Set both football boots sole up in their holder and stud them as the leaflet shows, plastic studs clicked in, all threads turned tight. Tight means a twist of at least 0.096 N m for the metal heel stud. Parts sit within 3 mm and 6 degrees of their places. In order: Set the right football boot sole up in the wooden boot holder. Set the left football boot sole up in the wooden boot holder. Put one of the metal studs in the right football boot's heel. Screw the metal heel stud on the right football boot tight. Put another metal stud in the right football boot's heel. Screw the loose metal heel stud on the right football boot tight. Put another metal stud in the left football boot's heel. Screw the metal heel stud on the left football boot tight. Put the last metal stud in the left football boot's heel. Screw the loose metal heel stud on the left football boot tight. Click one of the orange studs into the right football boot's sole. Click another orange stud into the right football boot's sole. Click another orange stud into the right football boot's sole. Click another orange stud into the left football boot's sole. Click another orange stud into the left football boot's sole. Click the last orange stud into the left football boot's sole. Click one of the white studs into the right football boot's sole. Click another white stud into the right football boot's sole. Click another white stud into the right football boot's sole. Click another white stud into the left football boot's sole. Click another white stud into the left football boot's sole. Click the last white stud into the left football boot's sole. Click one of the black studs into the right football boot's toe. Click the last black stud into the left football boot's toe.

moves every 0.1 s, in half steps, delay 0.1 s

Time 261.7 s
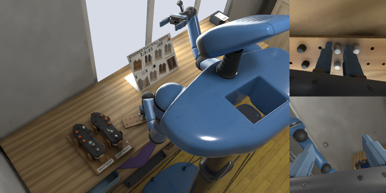C552 R541738556436487424424524560094e599786535 L517895507500600500402500479025e529819430

hold
L500498500500500500475
hold
hold
hold
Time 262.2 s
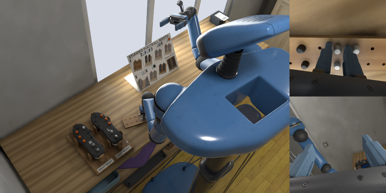C552 R541738556436487424424524560094e599786535 L517895507500600500402500479025e529819430

hold
hold
hold
L500494500
L500484500
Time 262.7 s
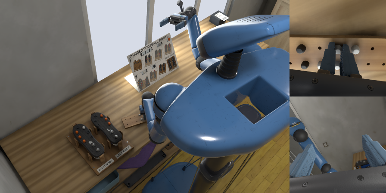C552 R541738556436487424424524560094e599786535 L517895507500600500402500479015e529819430

L496472497
L493464495500498500500
L479456489500494500500
L464450483498490500500
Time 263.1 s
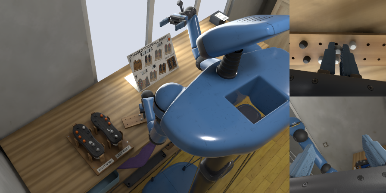C552 R541738556436487424424524560094e599786535 L516889507500600500402500479015e529819428

L449450474498486500500
L436452468500482500500
L427454463500478502500
L421454460498476502500
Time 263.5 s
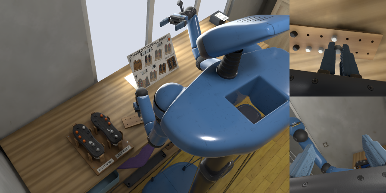C552 R541738556436487424424524560094e599786535 L505878501501600500405501468015e527820424

L419454462498476500500
L419454462500478500500
L419456462500478502500
L419460462500476502500
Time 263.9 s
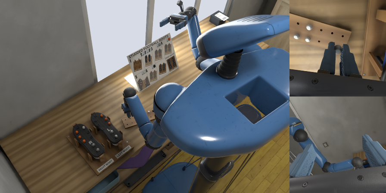C552 R541738556436487424424524560094e599786535 L487868493501600500412501452015e524820422

L417468460498476500500
L415476459498476500500
L411486459500474502500
L409492456500474502500
